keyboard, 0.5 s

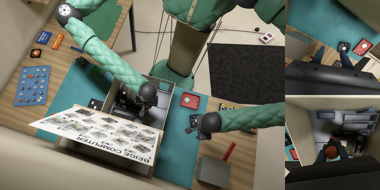R 13 959 305, 0 100 0, -100 0 7, 32. L 277 934 159, 0 100 0, 0 0 100, 50. Base. Camera 1138, -1 93 36, 100 1 0

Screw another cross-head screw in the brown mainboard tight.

R> a2 r8 w1 q14 x31
